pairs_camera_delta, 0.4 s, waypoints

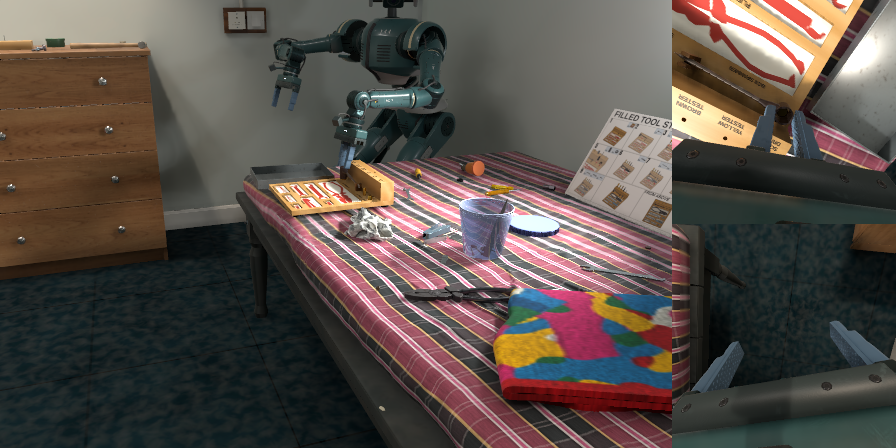R -218 -483 2477, -26 96 13, -63 -27 73, 110. L 27 -197 1991, -22 96 19, -59 -29 76, 23. Base. Camera 575, 0 -94 -34

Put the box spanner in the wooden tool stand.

R: position x=+0 y=+0 z=+0 | L: position x=+0 y=+3 z=+1 rotation rx=+0.0 ry=+0.0 rz=+0.0 grip=-22 | base forward=+0 left=+0 turn_left=+0.0
